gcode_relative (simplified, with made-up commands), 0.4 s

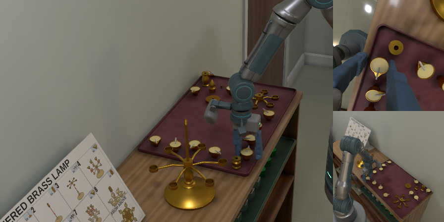R 474 68 879, 1 0 -100, 96 -28 1, 52. Base. Camera 515 1593 1961, 11 -85 -51, -99 -9 -6

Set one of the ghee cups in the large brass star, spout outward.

G91 G1 X-0.3 Y-0.2 Z-0.1 A0.0 B0.0 C0.0 S12.2
